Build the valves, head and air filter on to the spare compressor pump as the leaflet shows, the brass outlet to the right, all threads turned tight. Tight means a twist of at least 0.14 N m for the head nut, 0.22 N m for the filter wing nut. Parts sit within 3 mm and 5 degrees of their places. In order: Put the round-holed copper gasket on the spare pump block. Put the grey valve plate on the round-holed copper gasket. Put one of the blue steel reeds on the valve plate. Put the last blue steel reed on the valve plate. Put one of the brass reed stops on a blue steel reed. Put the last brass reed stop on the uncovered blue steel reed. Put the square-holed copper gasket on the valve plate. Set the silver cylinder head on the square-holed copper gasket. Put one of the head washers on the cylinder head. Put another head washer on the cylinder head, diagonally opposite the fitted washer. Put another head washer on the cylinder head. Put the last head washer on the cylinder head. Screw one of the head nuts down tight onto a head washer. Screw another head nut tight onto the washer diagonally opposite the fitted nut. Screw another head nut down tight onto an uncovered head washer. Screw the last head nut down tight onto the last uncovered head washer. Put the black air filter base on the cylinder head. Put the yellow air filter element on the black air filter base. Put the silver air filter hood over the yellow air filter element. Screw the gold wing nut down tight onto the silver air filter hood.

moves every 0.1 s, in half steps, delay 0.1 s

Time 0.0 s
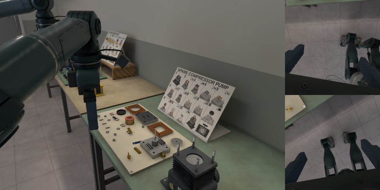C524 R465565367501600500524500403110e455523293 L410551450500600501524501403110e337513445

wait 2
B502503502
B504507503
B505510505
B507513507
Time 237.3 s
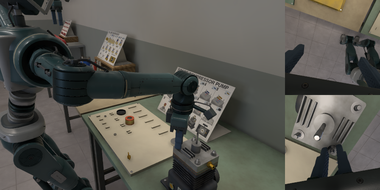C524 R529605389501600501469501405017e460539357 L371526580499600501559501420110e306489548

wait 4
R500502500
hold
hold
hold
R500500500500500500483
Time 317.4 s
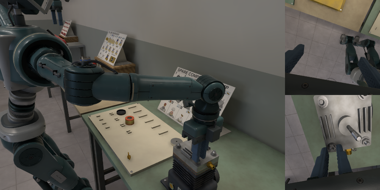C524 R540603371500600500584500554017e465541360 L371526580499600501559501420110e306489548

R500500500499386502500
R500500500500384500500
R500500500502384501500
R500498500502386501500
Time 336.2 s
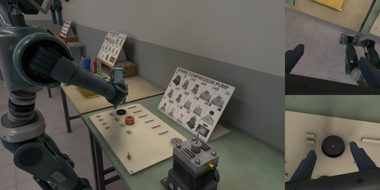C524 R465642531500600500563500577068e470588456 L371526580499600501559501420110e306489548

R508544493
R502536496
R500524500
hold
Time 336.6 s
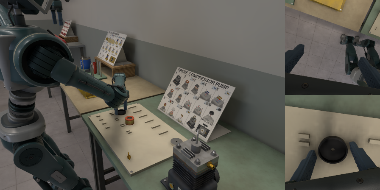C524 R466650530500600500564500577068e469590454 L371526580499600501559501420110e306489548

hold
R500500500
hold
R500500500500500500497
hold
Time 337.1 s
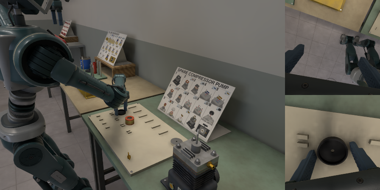C524 R466651530500600500563500577068e469591454 L371526580499600501559501420110e306489548

R500500500500500500497
hold
R500500500500500500497
hold
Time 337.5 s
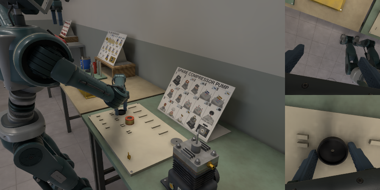C524 R466651530500600500563500577059e469591454 L371526580499600501559501420110e306489548

R500500500500500500497
hold
R500500500500500500497
hold
R500496500
R501478498
R505458491
R520448463
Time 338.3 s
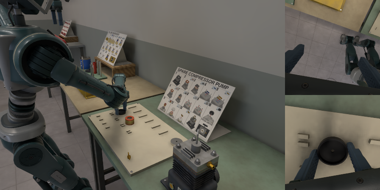C524 R466650530500600500563500577057e469590454 L371526580499600501559501420110e306489548

R533448434
R544452412
R545456406
R546458404
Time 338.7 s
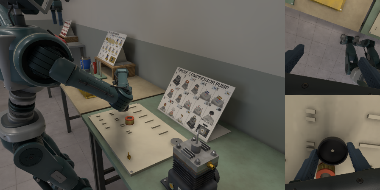C524 R471639521500600501564499577057e477588442 L371526580499600501559501420110e306489548

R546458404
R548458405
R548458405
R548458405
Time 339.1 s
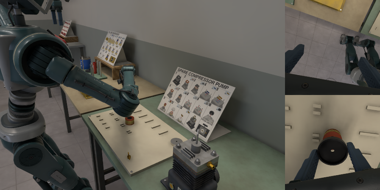C524 R482629499500600501563499577057e483584423 L371526580499600501559501420110e306489548

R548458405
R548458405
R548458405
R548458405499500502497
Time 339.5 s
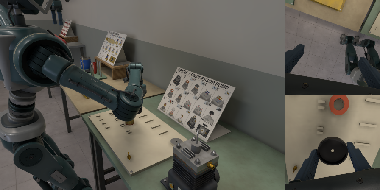C524 R492621479500600501563499577057e485577404 L371526580499600501559501420110e306489548

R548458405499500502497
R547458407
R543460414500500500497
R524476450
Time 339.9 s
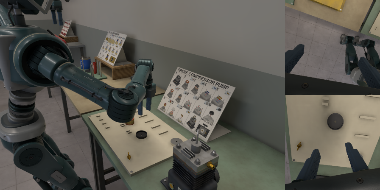C524 R503612459500600501563500577052e482567387 L371526580499600501559501420110e306489548

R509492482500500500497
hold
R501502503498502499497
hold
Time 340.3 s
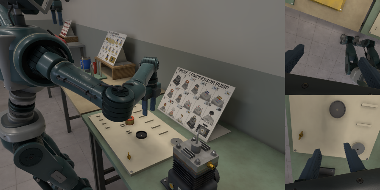C524 R506609453500600501563499578046e481563381 L371526580499600501559501420110e306489548

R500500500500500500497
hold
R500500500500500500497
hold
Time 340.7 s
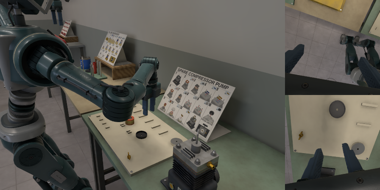C524 R506609453500600501563499577040e481563382 L371526580499600501559501420110e306489548

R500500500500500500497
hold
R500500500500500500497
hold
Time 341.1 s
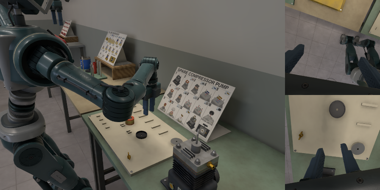C524 R506609453500600501564499577034e481564382 L371526580499600501559501420110e306489548

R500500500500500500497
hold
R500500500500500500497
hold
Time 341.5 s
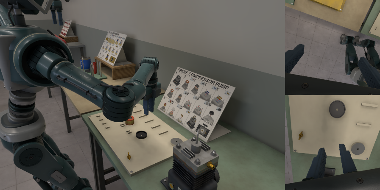C524 R506609453500600500564499577028e481564382 L371526580499600501559501420110e306489548

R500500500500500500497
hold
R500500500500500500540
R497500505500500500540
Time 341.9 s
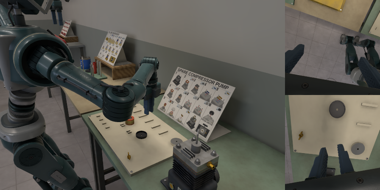C524 R506609453500600501564499577022e481564382 L371526580499600501559501420110e306489548

R493502514500500500540
R486524527500500500535
R479558539
R476582546
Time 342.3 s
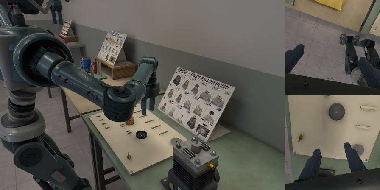C524 R505610456500600501564499577051e481565384 L371526580499600501559501420110e306489548

R476590550
R476588550
R475584548
R479568539
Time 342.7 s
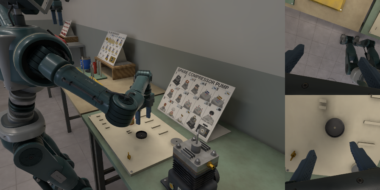C524 R499628466500600500564500577068e482575392 L371526580499600501559501420110e306489548

R486550527500498500500
R493528514
hold
hold
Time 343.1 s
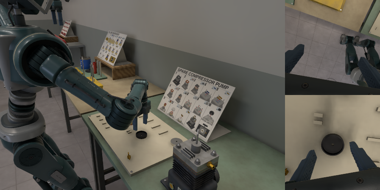C524 R496639472500600500563500578068e481581398 L371526580499600501559501420110e306489548

R500498500
hold
R505510496
R510528490
R512542486
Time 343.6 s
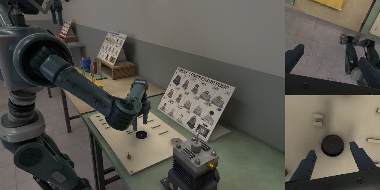C524 R496640472500600500563500578068e480581398 L371526580499600501559501420110e306489548

R507546490
R502538496
R500528500
R502516501
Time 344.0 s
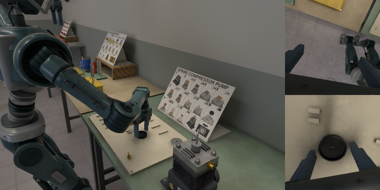C524 R498649470500600500563500578068e479583397 L371526580499600501559501420110e306489548

R500506500
hold
hold
R500500500500500500497
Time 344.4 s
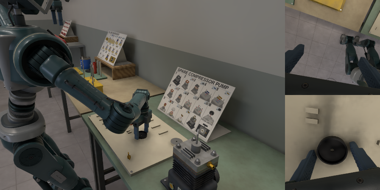C524 R498651470500600500563500578068e479584397 L371526580499600501559501420110e306489548

hold
R500500500500500500497
R500500500500500500497
hold
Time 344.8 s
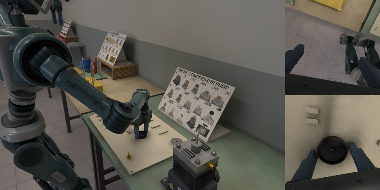C524 R498651470500600500563500578062e479584397 L371526580499600501559501420110e306489548

R500500500500500500497
hold
R500500500500500500497
hold
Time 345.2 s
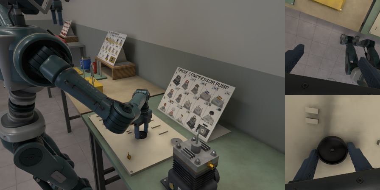C524 R498651470500600500563500578057e479584397 L371526580499600501559501420110e306489548

R500500500500500500497
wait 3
R500486500
R501466498
R508446484
R521434461
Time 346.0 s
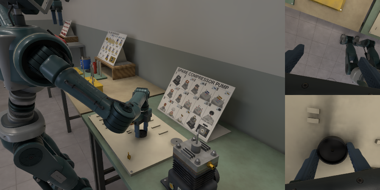C524 R498648470500600500563500578057e479583397 L371526580499600501559501420110e306489548

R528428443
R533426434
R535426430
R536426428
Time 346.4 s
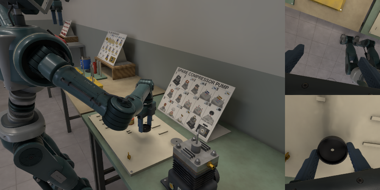C524 R503633459500600500563500578057e480574387 L371526580499600501559501420110e306489548

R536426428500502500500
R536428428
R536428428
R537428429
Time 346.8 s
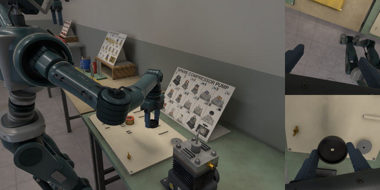C524 R511618444500600500564499577057e477562376 L371526580499600501559501420110e306489548

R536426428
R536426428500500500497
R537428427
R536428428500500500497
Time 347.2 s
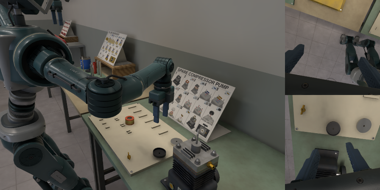C524 R518602429500600501563499577051e473552368 L371526580499600501559501420110e306489548

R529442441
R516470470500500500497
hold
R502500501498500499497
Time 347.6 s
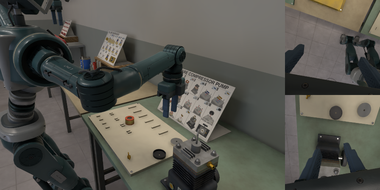C524 R524591418500600501563499577045e470547365 L371526580499600501559501420110e306489548

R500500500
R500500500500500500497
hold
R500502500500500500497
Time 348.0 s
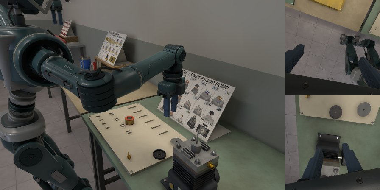C524 R524591418501600500563499577039e471547365 L371526580499600501559501420110e306489548

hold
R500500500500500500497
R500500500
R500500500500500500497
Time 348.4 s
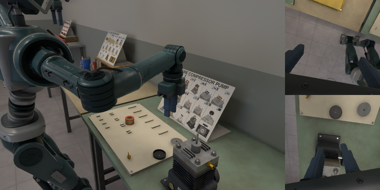C524 R524591418501600500563499577033e471547365 L371526580499600501559501420110e306489548

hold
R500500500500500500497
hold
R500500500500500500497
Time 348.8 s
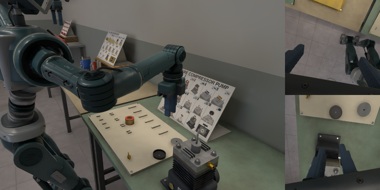C524 R524591418501600501563499577027e471547365 L371526580499600501559501420110e306489548

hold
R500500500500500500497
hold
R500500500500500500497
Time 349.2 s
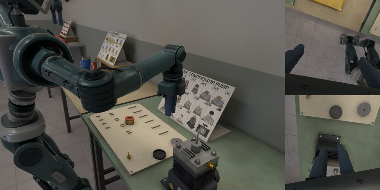C524 R524591418501600501563499577021e471547365 L371526580499600501559501420110e306489548

R499502502500500500540
R496506507500500500540
R492522516500500500540
R488556523500500500538
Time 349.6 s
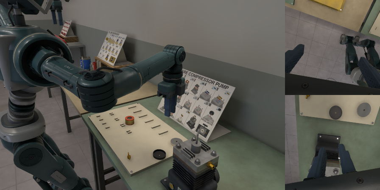C524 R524592418501600501563499577025e471547365 L371526580499600501559501420110e306489548

R485588528
R483604532
R484606535
R482606534500500500500
